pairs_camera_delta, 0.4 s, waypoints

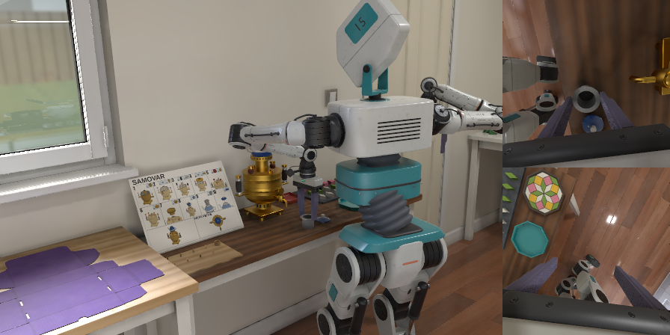R 717 -79 1907, 4 97 25, 80 13 -59, 128. L 233 195 1900, 4 97 25, -60 -18 78, 63. Base. Camera 730, -4 -97 -25

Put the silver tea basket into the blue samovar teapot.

R: position x=+0 y=+0 z=+0 | L: position x=-1 y=-9 z=-2 grip=-11 | base forward=+0 left=+0 turn_left=+0.0
